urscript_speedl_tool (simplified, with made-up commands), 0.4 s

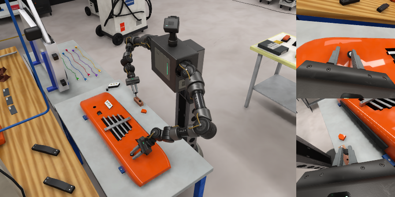R -157 1244 1622, 24 58 -77, -95 -1 -31, 16. L -146 1256 984, -76 59 -26, -33 0 94, 36. Base. Camera 1344, -3 63 78, 100 4 0

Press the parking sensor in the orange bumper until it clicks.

right: speedl(in_tool([0.119, 0.131, 0.083, -0.18, -0.01, 0.15]), a=5)
right: rq_move(255)
left: speedl(in_tool([0.084, 0.010, -0.063, 0.00, 0.00, 0.00]), a=5)
left: rq_move(172)
set_base([0.000, 0.000, 0.000])
